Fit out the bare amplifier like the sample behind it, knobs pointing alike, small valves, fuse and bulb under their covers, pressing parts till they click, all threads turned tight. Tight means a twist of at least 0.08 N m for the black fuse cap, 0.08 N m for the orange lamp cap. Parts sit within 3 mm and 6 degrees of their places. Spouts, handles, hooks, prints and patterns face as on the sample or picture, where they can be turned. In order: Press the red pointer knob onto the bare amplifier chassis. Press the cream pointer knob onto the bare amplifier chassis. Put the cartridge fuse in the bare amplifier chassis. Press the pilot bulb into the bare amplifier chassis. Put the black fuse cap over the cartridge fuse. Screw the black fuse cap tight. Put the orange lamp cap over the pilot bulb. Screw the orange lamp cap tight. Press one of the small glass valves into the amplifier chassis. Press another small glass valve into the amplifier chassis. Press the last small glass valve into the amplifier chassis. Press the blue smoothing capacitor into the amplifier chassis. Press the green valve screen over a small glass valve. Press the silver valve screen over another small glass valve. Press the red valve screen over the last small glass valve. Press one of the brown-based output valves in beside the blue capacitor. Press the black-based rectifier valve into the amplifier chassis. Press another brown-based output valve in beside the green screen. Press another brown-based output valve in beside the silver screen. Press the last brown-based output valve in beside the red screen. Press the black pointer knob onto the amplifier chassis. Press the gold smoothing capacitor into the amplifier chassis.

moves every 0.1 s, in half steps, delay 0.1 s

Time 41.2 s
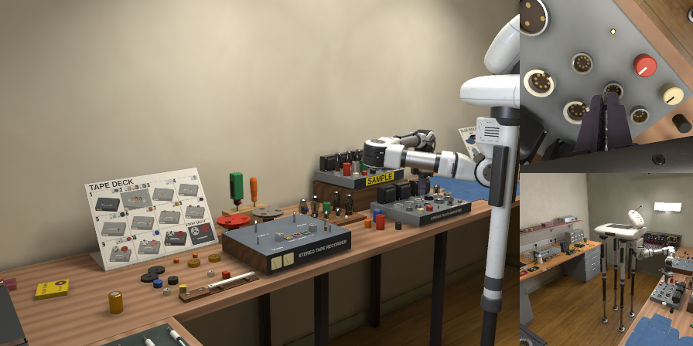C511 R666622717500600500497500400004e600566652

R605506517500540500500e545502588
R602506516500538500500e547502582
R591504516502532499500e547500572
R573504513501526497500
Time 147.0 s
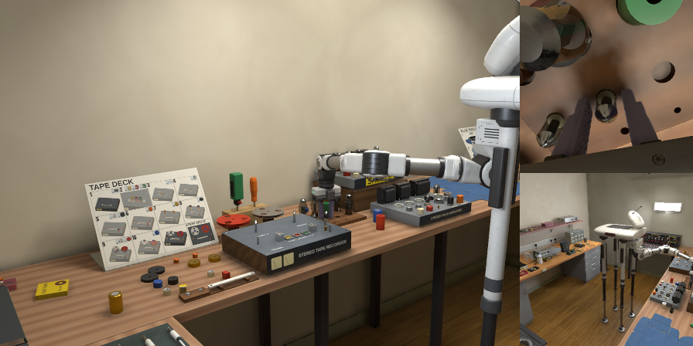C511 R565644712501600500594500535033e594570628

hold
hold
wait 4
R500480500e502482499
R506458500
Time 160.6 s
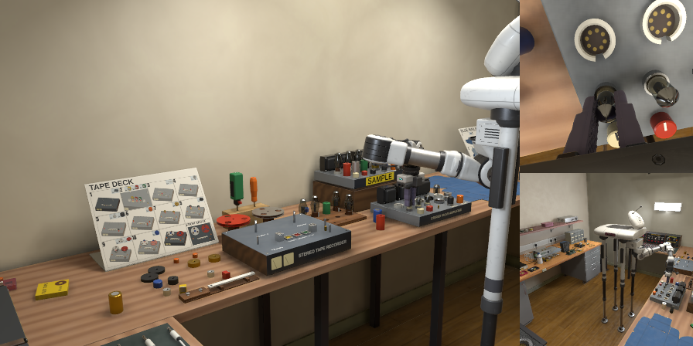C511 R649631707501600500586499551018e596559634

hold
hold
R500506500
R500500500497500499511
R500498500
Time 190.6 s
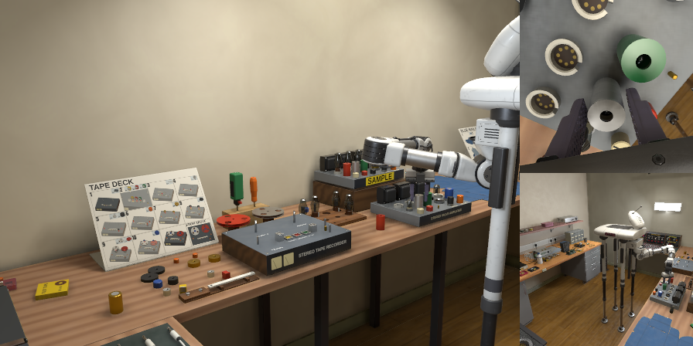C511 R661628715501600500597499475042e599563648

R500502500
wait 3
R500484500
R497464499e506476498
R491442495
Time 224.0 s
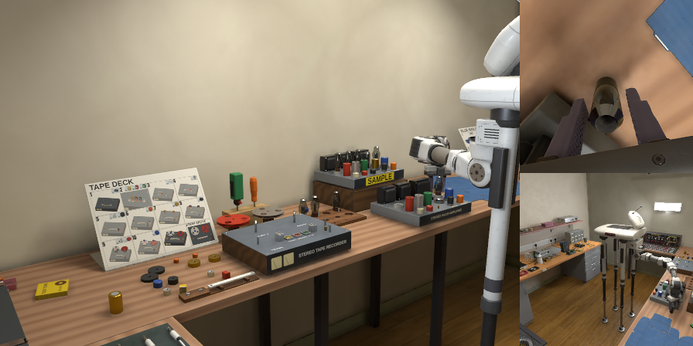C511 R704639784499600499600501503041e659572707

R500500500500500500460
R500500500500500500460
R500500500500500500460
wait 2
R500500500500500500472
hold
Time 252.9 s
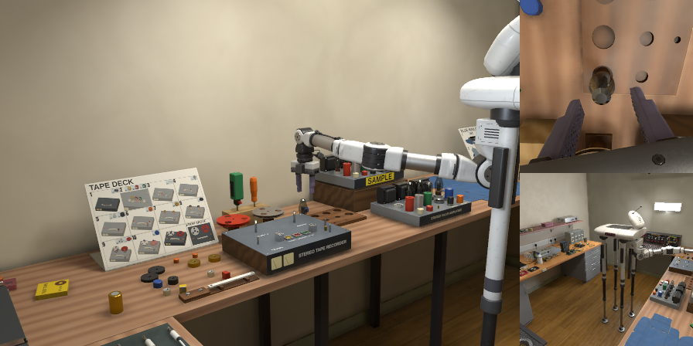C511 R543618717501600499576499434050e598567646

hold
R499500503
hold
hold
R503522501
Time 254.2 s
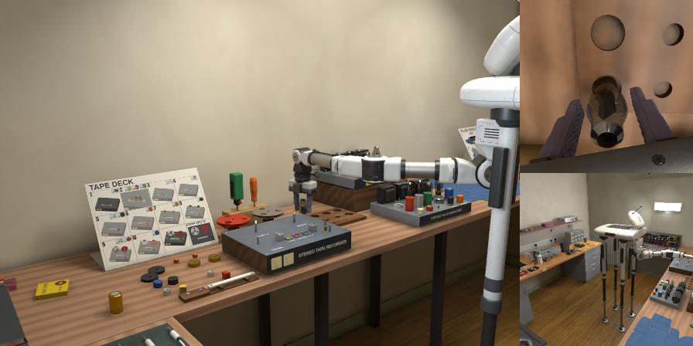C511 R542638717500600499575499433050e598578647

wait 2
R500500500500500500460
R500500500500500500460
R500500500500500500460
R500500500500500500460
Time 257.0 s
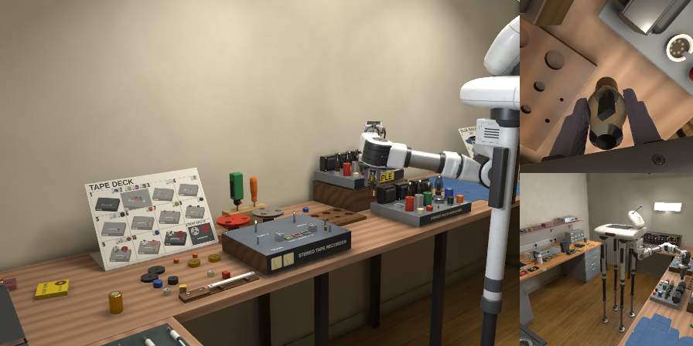C511 R616613720500600500600500490036e596561631

R613518505500474500500e507496538
R599524504502476499500e507500538
R574530502502482499500e506504530
R548530502499486498500e503508523
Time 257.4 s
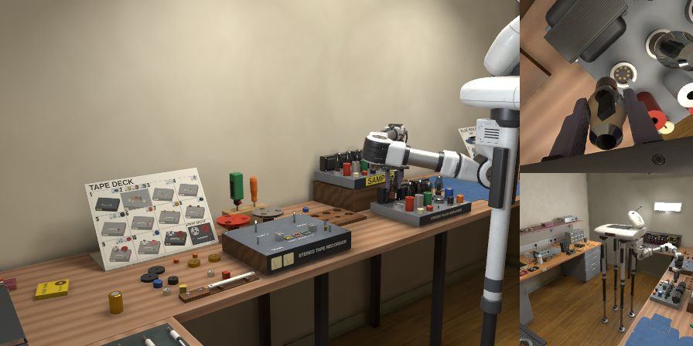C511 R637617720500600500600500507036e597560639

R522522502499492498500
hold
hold
hold
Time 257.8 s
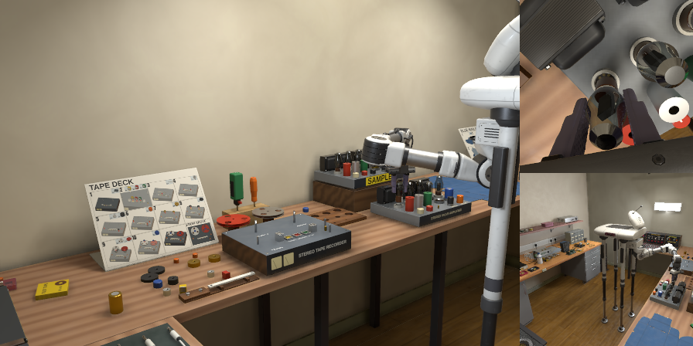C511 R642620721500600500599500512036e598561642

hold
R499508498
R499516498500502500500
R497520499
R498520501
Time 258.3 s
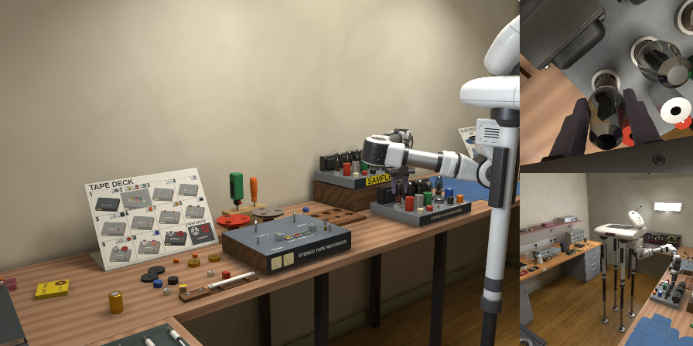C511 R642622720500600500599500511036e597562642

R500520500
R500520500
R500524500
R500526500
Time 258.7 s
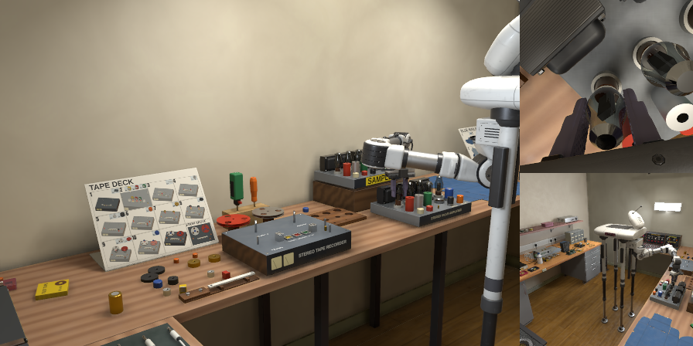C511 R642625720500600500599500511036e597564642

R500526500
hold
hold
R500508500
R500500500500500500511
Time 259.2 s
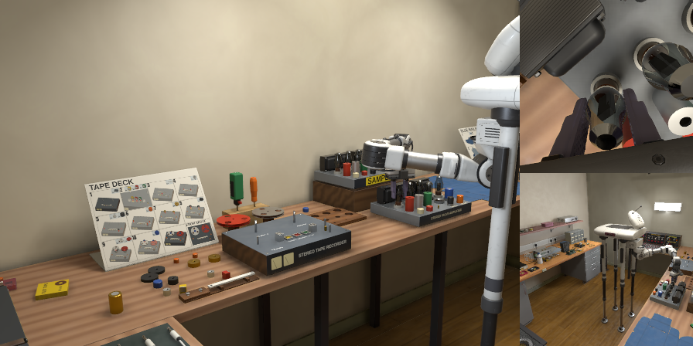C511 R642626720500600500599500511036e597565642

hold
R500498500
hold
hold
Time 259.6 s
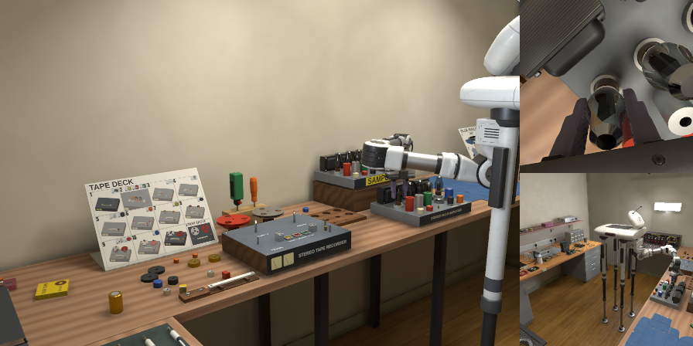C511 R642626720500600500599500511038e597565642

hold
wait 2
R500480500e501484497
R500456500e503474497
R498426501e507458497
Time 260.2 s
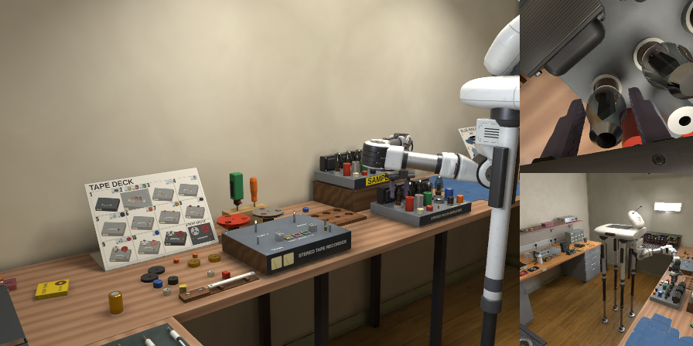C511 R642625720500600500599500511047e597564642

R497410497e508454494
R482400483500504500500e505454476
R464406465500506500500e499466455
R441424446500508500500e494476429
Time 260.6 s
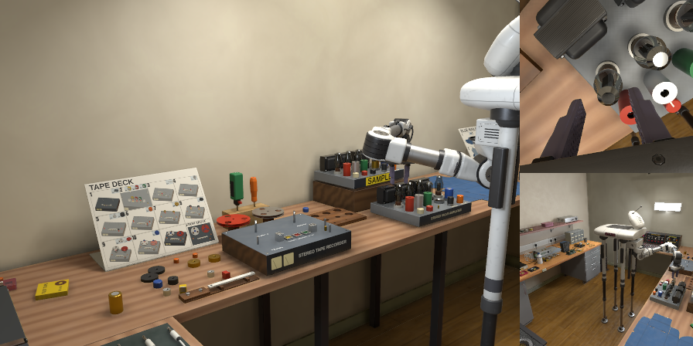C511 R640608719500600501600500510047e598556640

R425446434498508501500e492488412
R417466424497508499500e492502402
R413478421499508498500
R413488419500508500500e504502399
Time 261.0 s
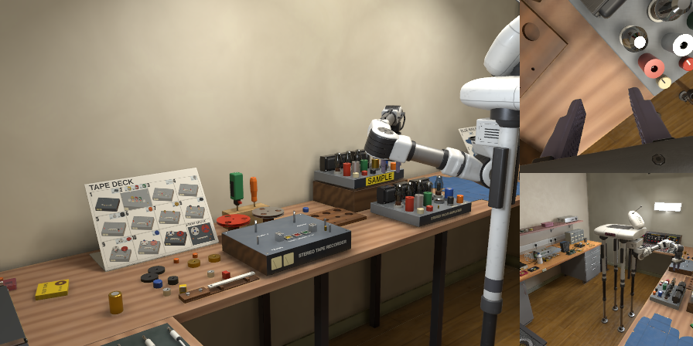C511 R627596707500600500600500504047e597553623

R413494419498508501500e514486397
R413498419498508501500e518490406
R411500420500508500500e518504413
R411504420500508500500e525494414
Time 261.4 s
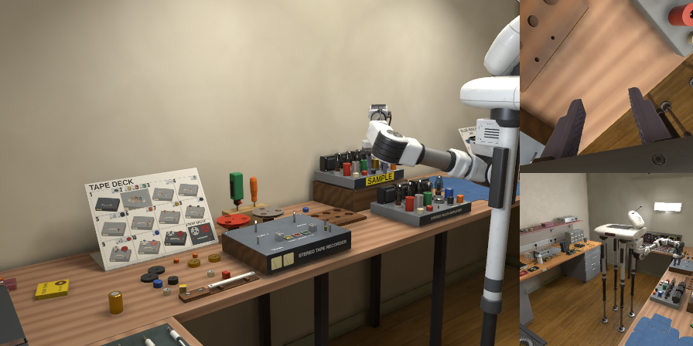C511 R609594691501600500600499499047e599553603

R413506419500508500500e528492421
R413508421498508501500e524504432
R413512421500508500500e519522440
R411514420501508502500e517526447
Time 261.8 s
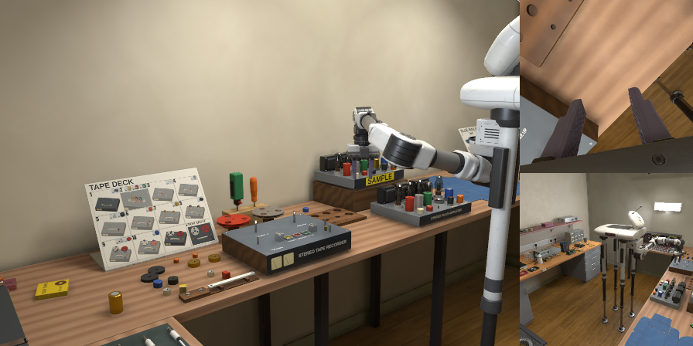C511 R592595675501600501600499493047e603553587

R413514419501508502492e522510450
R413514419498508501500e520506459
R413516421498508501500e517508467
R413518421498508501500e512520471
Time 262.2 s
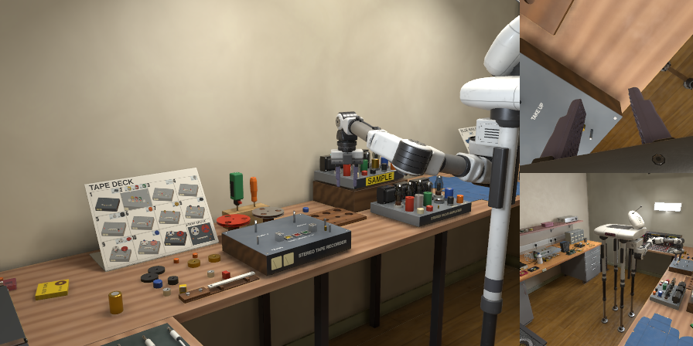C511 R574598660501600501599499487047e607556577

R413520421501508502500e510518476
R413520421500508500500e508516482
R413520421500508500500e502516490
R413520421498508501500e500516496
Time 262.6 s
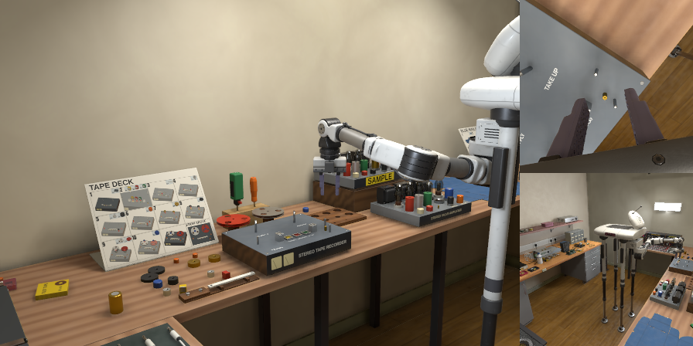C511 R557602644501600501598499482039e609560572

R413522421499508503500e499514498
R413524421499508503500e492514508
R413524421500508500500e487512516
R414524423500508500500e484512524
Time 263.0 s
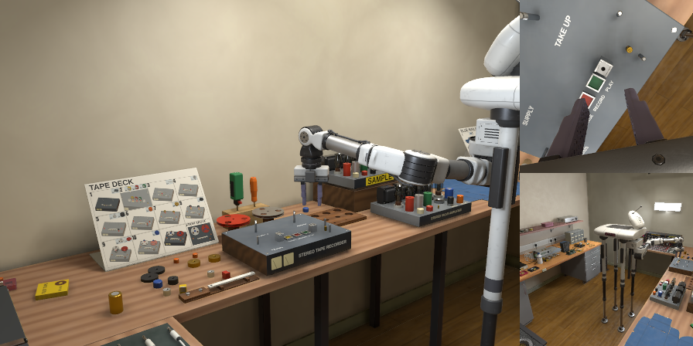C511 R539606628501600500597499476039e608563572

R415524425499508503500e480510530
R418524428499508503500e474510541
R423524434499508503500e474508547
R437522448
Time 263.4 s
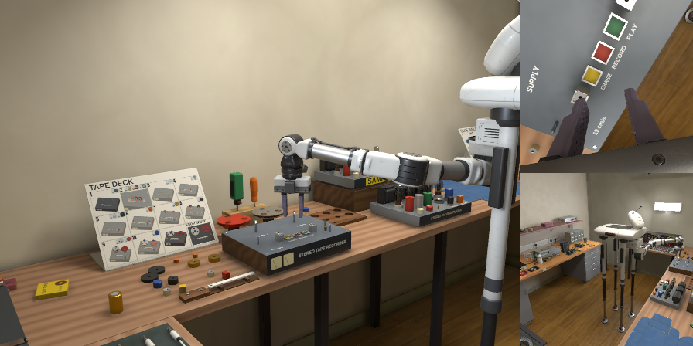C511 R523611612501600500596499471039e605565578

R454514463501504502500
R475506482
R489502494498502501500
hold
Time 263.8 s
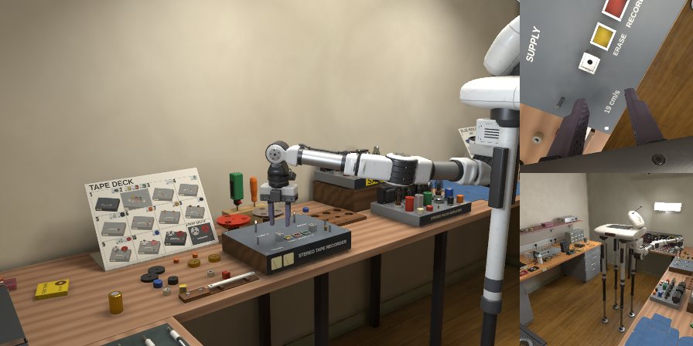C511 R513615604501600500595499468039e601567587

hold
hold
hold
B500503500
B501507500
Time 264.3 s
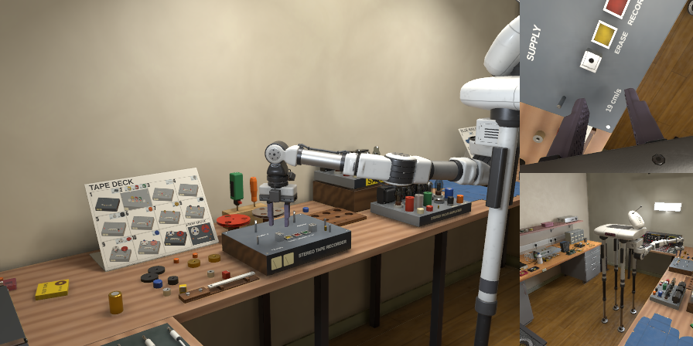C511 R513615604501600499595499467039e600566587

R500500500 B502511500
B503514500
B503518500
B503521500
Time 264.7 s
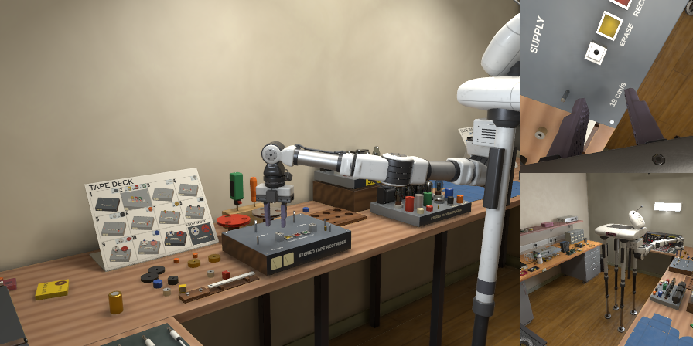C511 R509615602501600499595499468039e597566586

B504525500
B504528500
B505531500
B505533500
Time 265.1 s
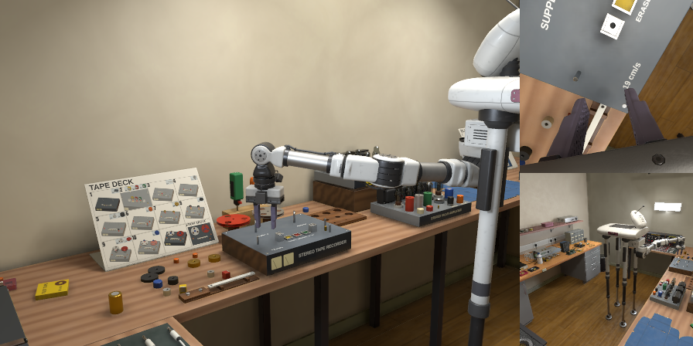C511 R501614598501600499595499467039e588566582

B506536501
B506539500
B507541500
B507543500
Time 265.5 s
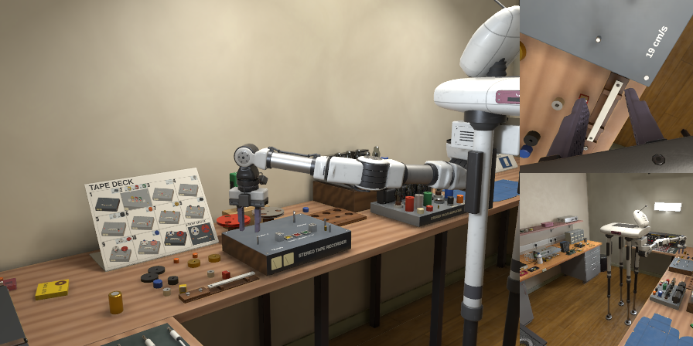C511 R488614592501600499595499468039e576566575

B507545501
B507546500
B507547500
B508548500
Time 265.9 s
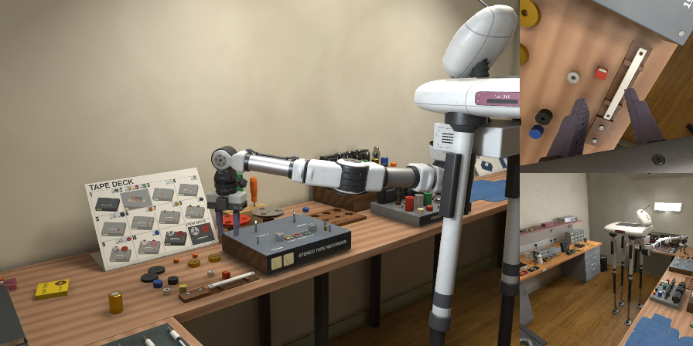C511 R472614584501600499595499468039e559566567

B508549501
B508549500
B508549500
B508549500
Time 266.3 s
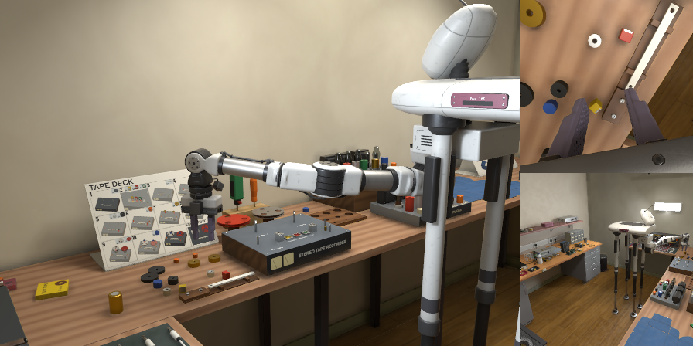C511 R454615575501600499595499468039e542566559

B507549501
B507548500
B507546500
B508545500
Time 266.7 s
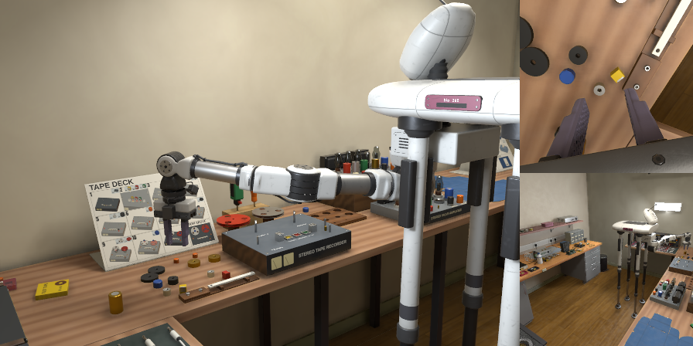C511 R436615566501600499595499468039e524566550

B507543500
B507542500
B506539500
B506537501
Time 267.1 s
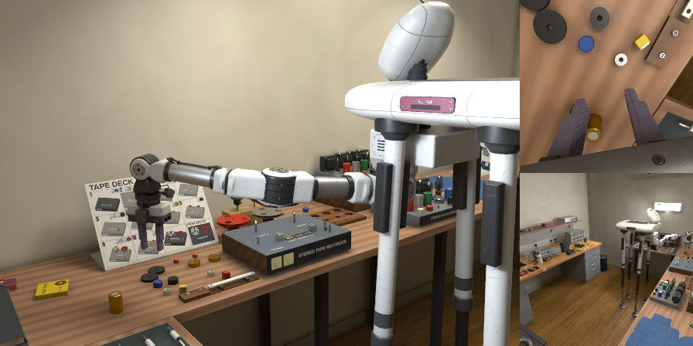C511 R420615559501600499595499468039e508566542

B505534500
B505531500
B504528500
B504525500
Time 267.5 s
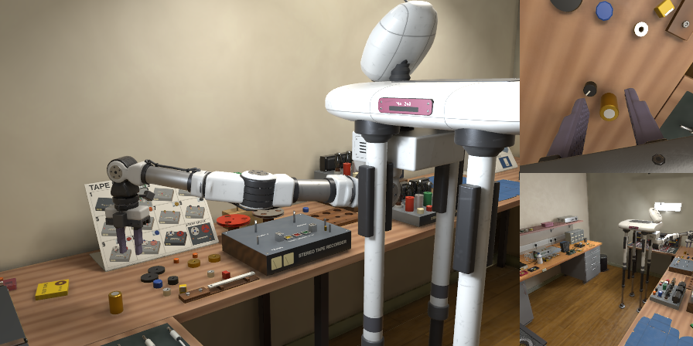C511 R408615553501600499595499468039e495566536

B504522500
B503519500
B502515501
B502511500
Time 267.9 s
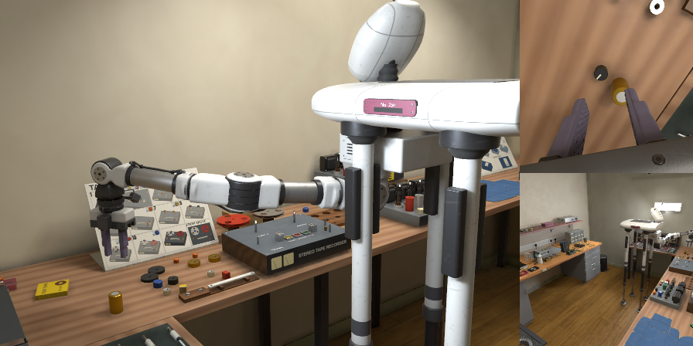C511 R399615549501600499595499468039e487566532

B501507500
B501504500
hold
hold
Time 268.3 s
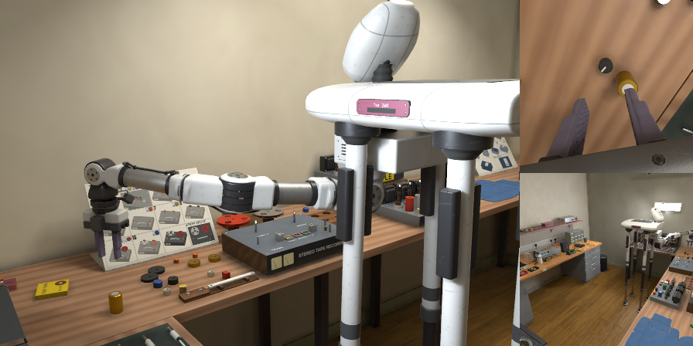C511 R396615547501600499595499468039e484566531

hold
R501516502
R502536504
R503562507
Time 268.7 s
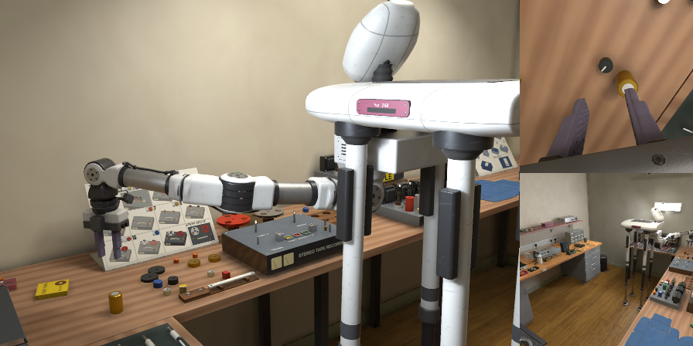C511 R396615547501600499595499468039e484567530

R504578509
R504588509
R503586507e502538490
R502572506
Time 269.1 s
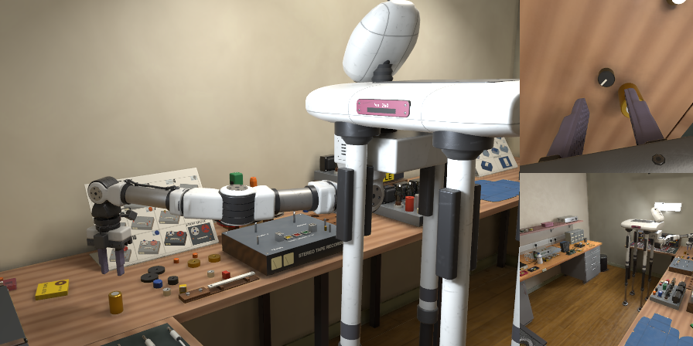C511 R397629549501600499595499468039e484575528

R501552502
R501528502
hold
R500500500
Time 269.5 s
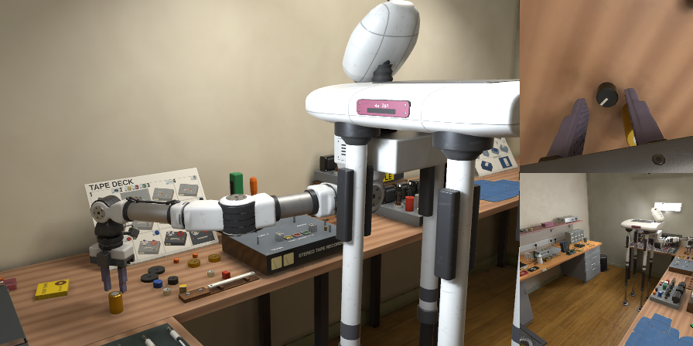C511 R397641549501600499595499468039e485580528

hold
hold
R499518498
R498534494
R498542494
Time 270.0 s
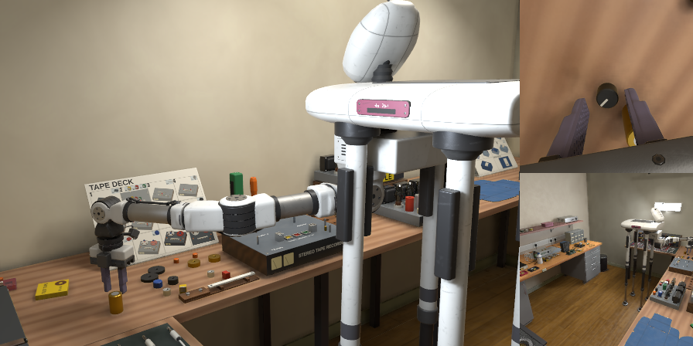C511 R397641549501600499595499468039e485580528

R498532494
R498520496
hold
R500500500
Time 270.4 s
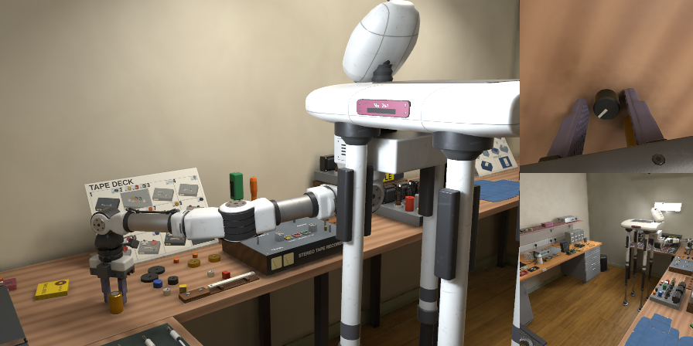C511 R397648548501600500595499468039e484584528

hold
hold
R500498500500500500461
hold
hold
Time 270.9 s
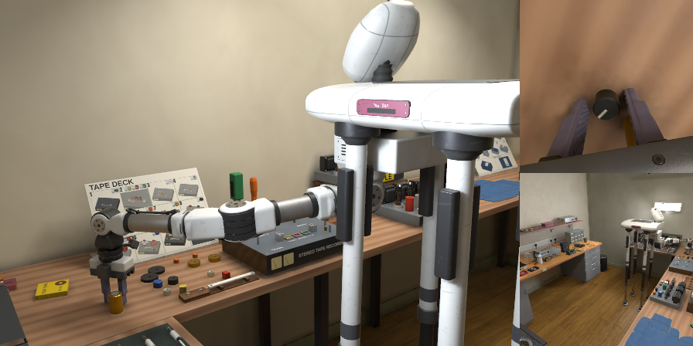C511 R397648548501600499595499468039e484584528

hold
hold
hold
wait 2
R502496506
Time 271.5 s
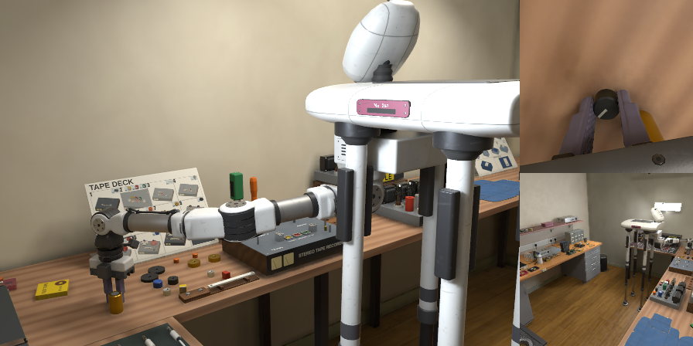C511 R397648548501600499595499468024e485584528

R505486511
R505470511500502500500
R508454508500504500500
R521438513502506499500e513464473
